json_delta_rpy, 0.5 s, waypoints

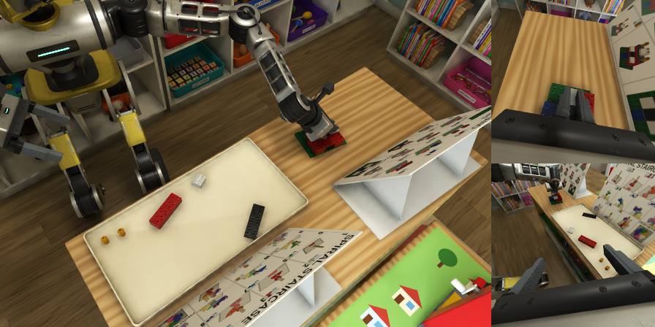R 361 -44 238, 31 76 -57, 95 -25 19, 110. L 468 642 53, 1 73 -69, 100 0 1, 12. Camera 973 78 902, -48 27 -83, 44 90 4

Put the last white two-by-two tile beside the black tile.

{"right": {"position": {"x": 1.0, "y": 1.3, "z": -0.2}, "rotation": {"roll": -0.1, "pitch": 0.1, "yaw": 0.0}}, "left": {"position": {"x": -1.2, "y": 0.7, "z": 8.5}, "rotation": {"roll": 0.1, "pitch": 0.7, "yaw": 0.0}}}
